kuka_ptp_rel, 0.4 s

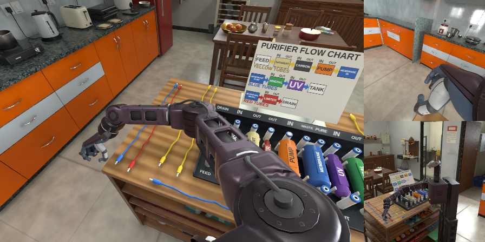R joints 65 31 -79 72 105 -49 -9, 546 -24 93, -34 34 -87, 73 68 -2, 17, tips 14 18 90, 14 59 91, 5 37 63, -8 34 55, -18 33 50. Torso joints 753. Base. Head -41 46. Camera 113 -55 616, 53 -45 -72, -65 -76 0

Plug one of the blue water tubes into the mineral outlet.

PTP_REL {A1 -4.86, A2 4.87, A3 3.36, A4 -5.76, A5 1.44, A6 3.86, A7 -3.05}
GRIP(14.7)
SET_thumb({thumb_x -0.1, thumb_y 2.2, thumb_z 0.1})
SET_index({index_x -0.6, index_y -0.4, index_z 0.4})
SET_middle({middle_x 0.2, middle_y 0.8, middle_z -1.4})
SET_little({little_x 0.9, little_y -0.2, little_z -0.3})
